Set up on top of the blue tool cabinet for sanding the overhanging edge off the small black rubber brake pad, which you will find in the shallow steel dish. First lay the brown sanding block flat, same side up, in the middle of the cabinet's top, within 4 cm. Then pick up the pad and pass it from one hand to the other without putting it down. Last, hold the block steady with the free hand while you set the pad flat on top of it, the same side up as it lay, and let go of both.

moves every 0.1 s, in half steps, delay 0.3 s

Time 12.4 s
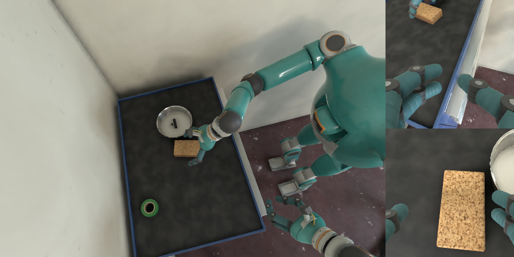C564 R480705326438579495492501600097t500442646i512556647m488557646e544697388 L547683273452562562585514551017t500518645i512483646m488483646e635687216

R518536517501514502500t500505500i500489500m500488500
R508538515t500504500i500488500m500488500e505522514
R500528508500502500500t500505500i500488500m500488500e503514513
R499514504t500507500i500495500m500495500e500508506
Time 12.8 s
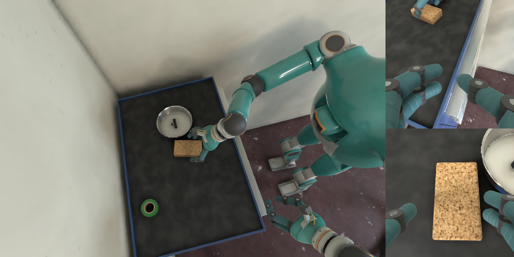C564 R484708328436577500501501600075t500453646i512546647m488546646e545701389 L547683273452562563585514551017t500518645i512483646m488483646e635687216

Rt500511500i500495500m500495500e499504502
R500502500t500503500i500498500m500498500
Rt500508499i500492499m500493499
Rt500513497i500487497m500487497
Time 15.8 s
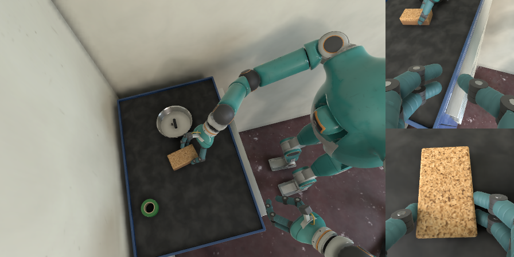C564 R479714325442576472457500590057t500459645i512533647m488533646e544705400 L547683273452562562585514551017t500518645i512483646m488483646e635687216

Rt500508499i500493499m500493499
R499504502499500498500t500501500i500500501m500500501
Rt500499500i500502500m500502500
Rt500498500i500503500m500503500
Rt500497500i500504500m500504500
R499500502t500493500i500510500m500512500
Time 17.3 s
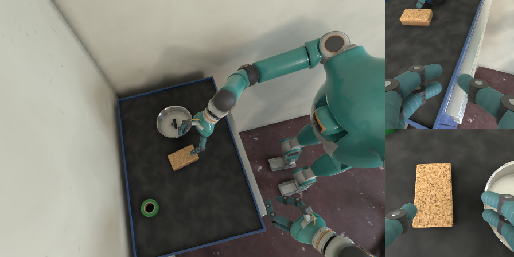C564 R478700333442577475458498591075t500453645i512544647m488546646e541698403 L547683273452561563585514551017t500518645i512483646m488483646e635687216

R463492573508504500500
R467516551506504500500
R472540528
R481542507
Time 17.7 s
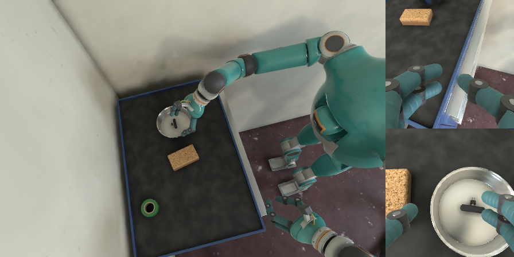C564 R470695351440578482461491592074t500454645i512544647m488545646e540693412 L547683273452562563585514551017t500518645i512483646m488483646e635687216

R490530499
R496516499
hold
hold
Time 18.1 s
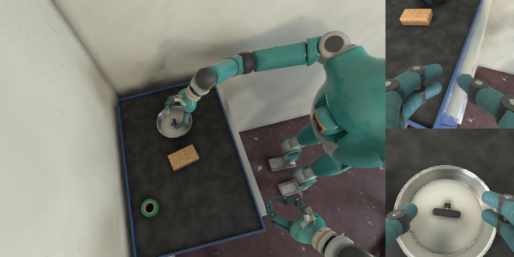C564 R464701359441579485462489592074t500454645i512544647m488545646e540695416 L547683273452562562585514551017t500518645i512483646m488483646e635687216

R500510500t500503500i500496499m500495500
R498520499t500510500
R499526498t500505500i500495500m500495500
R500528500t500505500i500495500m500495500
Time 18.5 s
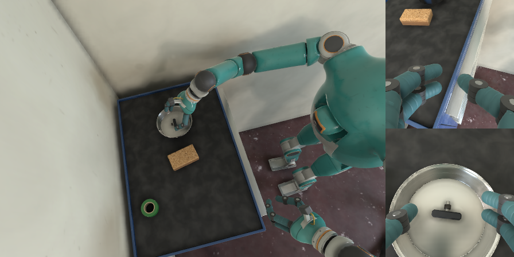C564 R464703358440579485462488592074t500454645i512544647m488545646e540696416 L547683273452562562585514551017t500518645i512483646m488483646e635687216

R500528500t500503500i500495500m500495500
R500522500t500502500i500499500m500499500
R500516500t500507499i500496500m500496500
R500512500t500502500i500498500m500498500
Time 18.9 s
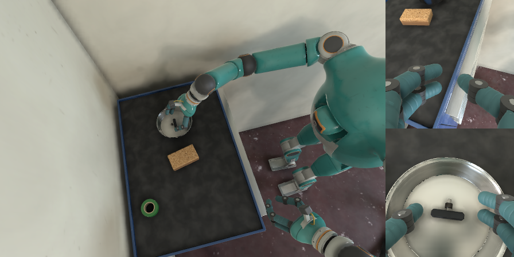C564 R463708358440579485462488592062t500460645i512540646m488540646e541699416 L547683273452562562585514551017t500518645i512483646m488483646e635687216

Rt500507499i500494499m500494499
Rt500499500i500499500m500499500
Rt500498501
Ri500502501
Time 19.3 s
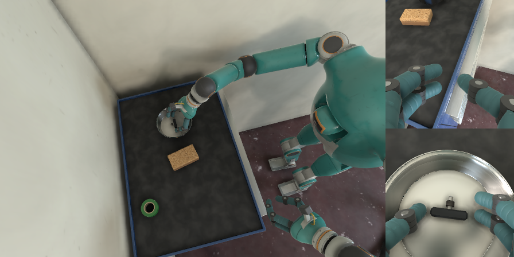C564 R463711358440579485462489592054t500465645i512536646m488536646e542702417 L547683273452562562585514551017t500518645i512483646m488483646e635687216

Ri500510501m500494501
Rt500508501m500494501
Ri500510500m500494500
Rt500507501i500510500m500493500
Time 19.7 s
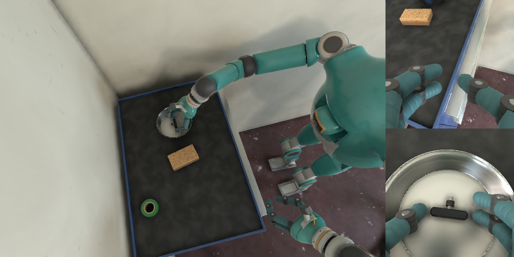C564 R463711358440579485462489592053t500465645i512535646m488535646e542702417 L547683273452562562585514551017t500518645i512483646m488483646e635687216

Ri500510499
Ri500510499m500495500
Ri500508499m500497500
Ri500506500m500498500
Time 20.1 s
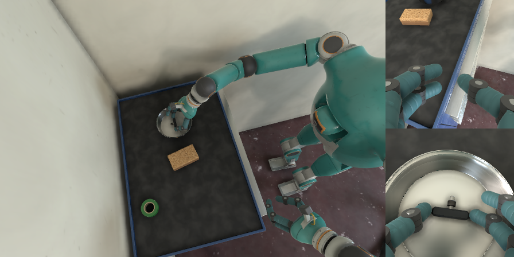C564 R463711358440579485462489592050t500470646i512546647m488530647e542702417 L547683273452562563585514551017t500518645i512483646m488483646e635687216

Ri500504500m499499500
hold
hold
R498482501e496480501 L489500509499504502500
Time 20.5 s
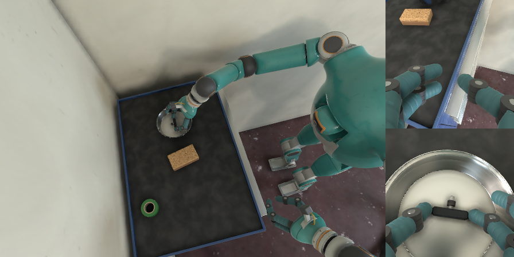C564 R464711358440579485462489592055t500471647i512557646m488530647e542702417 L547683273452562563585514551017t500518645i512483646m488483646e635687216

R500454500502498501500 L480500519499508502500
R510434492502486501500t500502500i500503500m500498500 L470498525497512503500
R523442485500474500500t500503500m500496500 L466500532496516505500
R528456483498468499500t500504500m500495500 L463498538496518505500
R529476483500464500500t500505500 L458500540496518507500
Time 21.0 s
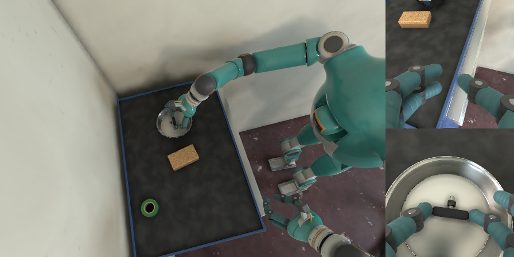C564 R463706358440579485462488592056t500471647i512558646m488530648e541698417 L545682275453561564586515549017t500518645i512483646m488483646e632687217

R528488481500464500500t500505500m500494499 L455500542496518507500
R528494481498466499500t500505500 L456498540496518507500
R531492479498464499500 L458498540496518505500
R530492481500464500500 L458498540498518506500
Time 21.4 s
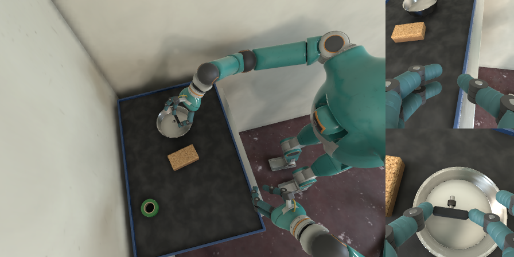C564 R469697354445579472442488580056t500472647i512560646m488530648e540695418 L537682283459561568591520536017t500518645i512483646m488483646e618689221

R528494481500466500500 L458498540498518508500
R528494481500466500500 L458498540496518507500
R530494481498464499500 L458498540496518507500
R530494481498464499500 L458498540496518507500
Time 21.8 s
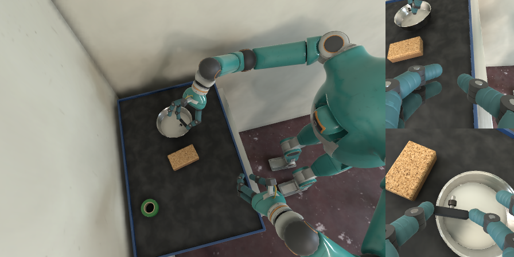C564 R476695350454579458422488562055t500473648i512560646m488530648e541695420 L527682292467561572594525522017t500518645i512483646m488483646e604689228

R529494479500464500500 L458500540496518507500
R529492479500464500500 L456498540496518507500
R529494479499466498500 L458500540496518505500
R528494481498466499500 L459502543496516505500
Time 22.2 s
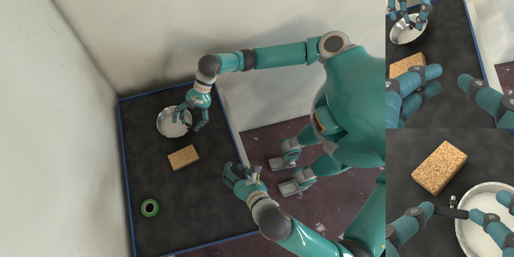C564 R483694345467579448409488539055t500473648i512560646m488530648e541696420 L518681301474562574595531508017t500518645i512483646m488483646e592688237

R528494481500464500500 L463508544496514505500
R529492479500464500500 L468514541498512506500
R529494479500466500500 L476522535499508504500
R529494479500466500500 L485526531
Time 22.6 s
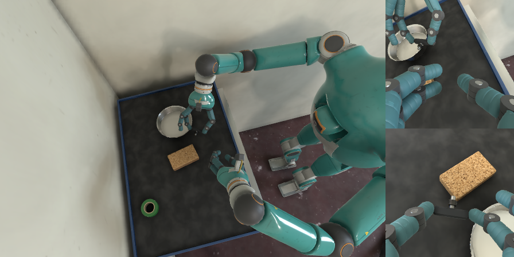C564 R490693340482579441402488514055t500473648i512560646m488530648e540694417 L509681310482563576594535494017t500518645i512483646m488483646e581684248

R526494482500468500500 L493524525
R521494483498474499500 L497522518
R516496488500480500500 L496516514
R510498492500486500500 L497510510
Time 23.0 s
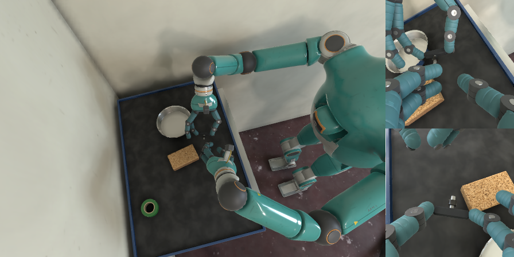C564 R496691336499579439402488487055t500473648i512560646m488530648e540692413 L504685319485563576592537487017t500518645i512483646m488483646e576684256

L499506504
R502500499
hold
hold
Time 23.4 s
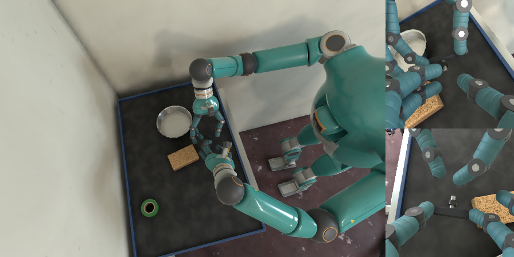C564 R500690333509579439405488471055t500473648i512560646m488530648e539690410 L503689322485563576592537488017t500518645i512483646m488483646e575686257

L499504512496502499500
L496508524494504498500
L495508528494504498500
L495506526496504499500
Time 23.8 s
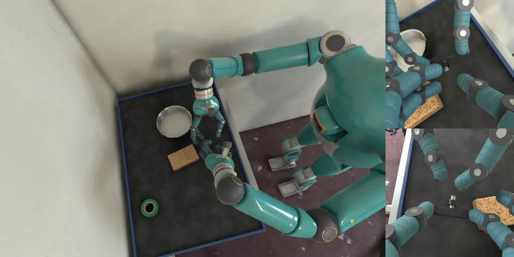C564 R501690333509579439405488471055t500473648i512560646m488530648e539690409 L503689322485563576592537488017t500518645i512483646m488483646e575686257

L497506520
L498504514498500499500
L498502508
hold
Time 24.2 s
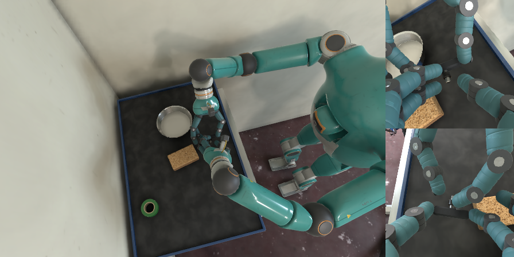C564 R501690333509579439405488471055t500473648i512560646m488530648e539690409 L502691327488566574592535484017t500518645i512483646m488483646e573685262

L500500500
hold
Lt500497501m500499500
Lt500496501m500504500
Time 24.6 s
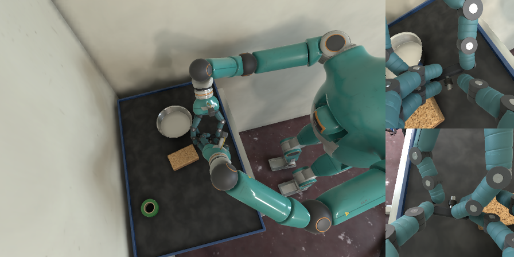C564 R501690333509579439405488471055t500473648i512560646m488530648e539690409 L502692329488567573592535483017t500518645i512483646m488483646e572684263

Lt500495500
Lt500494499m500504500
Lt500493499m500505499
Lm500506499
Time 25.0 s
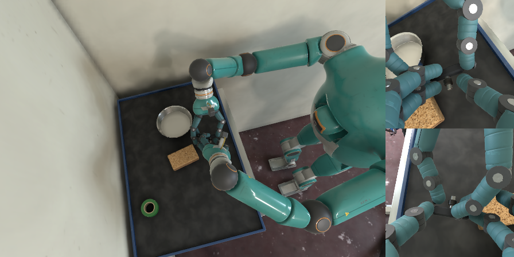C564 R501690333509579439405488471055t500473648i512560646m488530648e539690409 L502692329488567573592535483015t500516646i512483646m488483646e572684263

Lt500495499
Lt500493498m500506498
Lt500492497
Lt500491496
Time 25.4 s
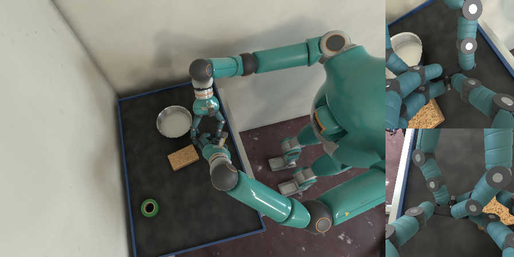C564 R501690333509579439405488471055t500473648i512560646m488530648e539690409 L502692329488567573592535483007t500510646i512483646m488488646e572684263

Lt500491495
Lt500491495
hold
Lt500501500m500505498
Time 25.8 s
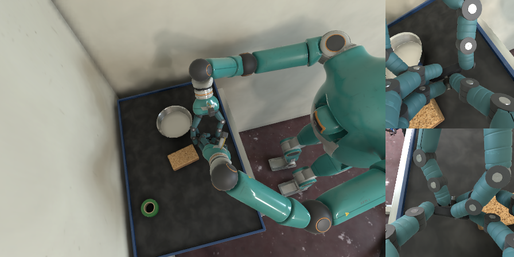C564 R501690333509579439405488471055t500473648i512560646m488530648e539690409 L502692329488567573592535483006t500508645i512483646m488488647e572684263

Lt500501500m500502499
L500502500i500499500m500499500
Lt500501500i500497500m500497500
Lt500502500i500496500m500496500
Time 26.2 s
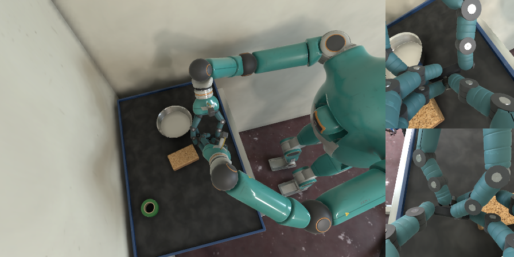C564 R500690333509579439405488471055t500474648i512560646m488531648e539690409 L502692329488567573592535483005t500507645i512483646m488487647e572685263

Lt500503500i500496500m500496500
L500502500t500503500i500499500
Li500502500
Li500504500
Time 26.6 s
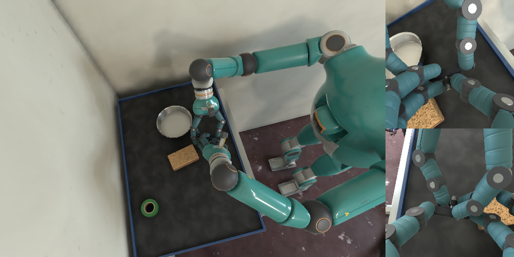C564 R501690333509579439405488471055t500473648i512560646m488531648e539690409 L502692329488567573592535483010t500510645i512481646m488485647e572685263

hold
hold
Lt500495500m500505500
Lm500504500
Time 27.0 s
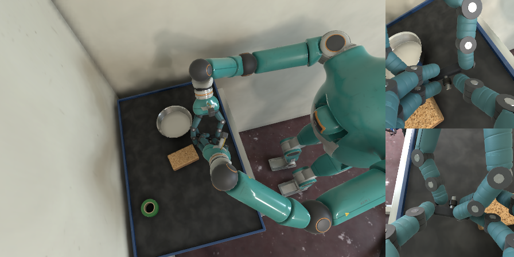C564 R501690333509579439405488471055t500473648i512560646m488531648e539690409 L502692329488567573592535483014t500513645i512481647m488483647e572685263

Lm500504500
Lt500496499m500505499
Lt500494498m500506498
Lt500493497m500507498
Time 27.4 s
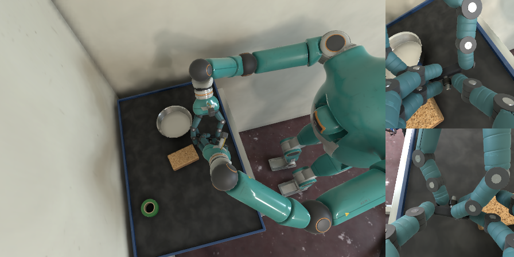C564 R501690333509579439405488471055t500473648i512560646m488531648e539690409 L502692329488567573592535483009t500510645i512483646m488486647e572685263

Lt500492497m500506498
hold
Lt500492497
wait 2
R501498498t500502500m500496500 L500498500
Rt500499500m500499500
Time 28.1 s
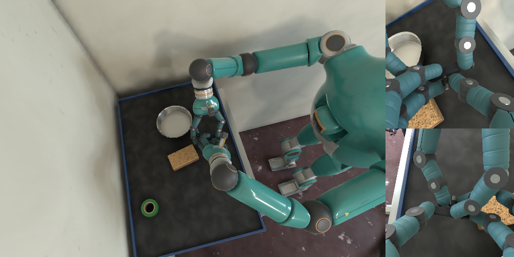C564 R500690333509579439405488471055t500474648i512560646m488531648e539690409 L502692329488567573592535483005t500507645i512483646m488487647e572685263

R502498501t500498500i500502500m500501500
R501496502t500497500i500503500m500503500 L498498499
R499484512t500496500i500505500m500504500e497486512 L499496496
R494470521500504500500t500490499i500508500m500511499e497474526 L499492489500498500500
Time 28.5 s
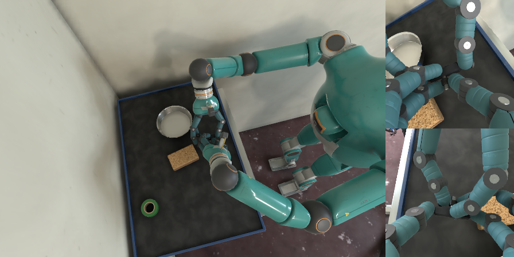C564 R500690333509579439405488471056t500473648i512561646m488532648e539690409 L502692329488567573592535483005t500507645i512483646m488486647e572685263

R492470523498516499500t500477498i500511500m500517498e498478537 L496490484500496500500
R491478516496528499500t500472497m500522498 L490488483498494499500
R490490508494534498500t500479498m500515499 L484490483496492499500
R489500501494534498500 L478492484496490499500
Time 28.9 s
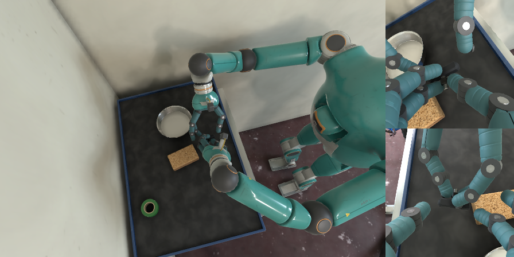C564 R500686336507579439404488473070t500466648i512568647m488539648e539687412 L501691328487567573592535484004t500506645i512483647m488486647e573684262

R490506497494534498500 L472494482496488499500
R493508496494536498500t500499500 L469496483496486501500
R493510494496536499500 L468496487496484501500
R492512492496536499500i500499500 L468496487494484498500
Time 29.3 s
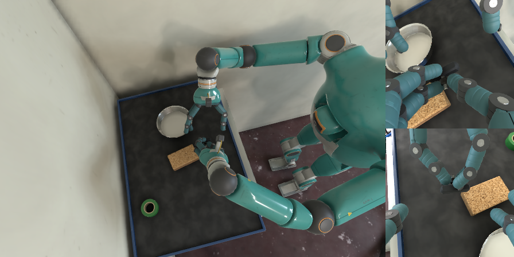C564 R497684337492576435401488498106t500442646i512574646m488557647e539688418 L497689324483568571593534490004t500506645i512483647m488485647e572681262

R492512490494534498500t500501500i500497500 L467498485494484498500
R492514490494534498500i500495500 L468496487496484499500
R492514490494536498500i500494500 L468498487496484499500
R492512490496536499500i500494500 L468496487494486500500
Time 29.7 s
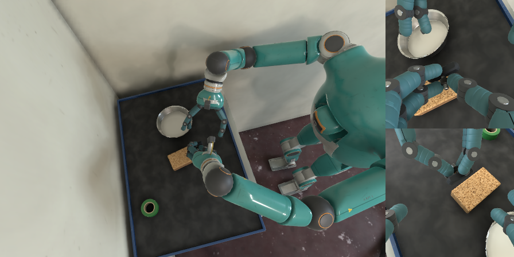C564 R495686336475573437404490526107t500441646i512574647m488557647e540692421 L490688320476571566594533499004t500506645i512483647m488485647e571677265

R492514492496534499500i500494500 L466502487494486500500
R492514492494534498500i500494500 L466506489496484499500
R491516489494536498500i500493500 L467516493496486499500
R491516487496536499500i500494500 L471522498496488499500
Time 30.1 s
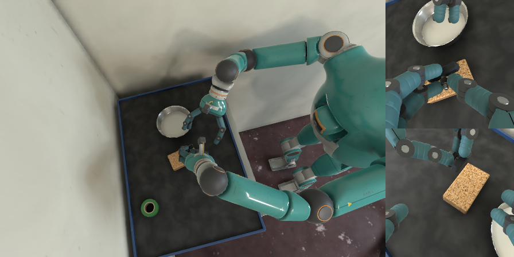C564 R493689333459571442414492551102t500442646i512566647m488557647e541696420 L483687318469574560594533508004t500506645i512483647m488485647e569673269

R491518489496536499500 L479530501
R489518487496534501500 L486530505498496501500
R487524486496534501500 L490528506
R485530486494534498500 L494524507
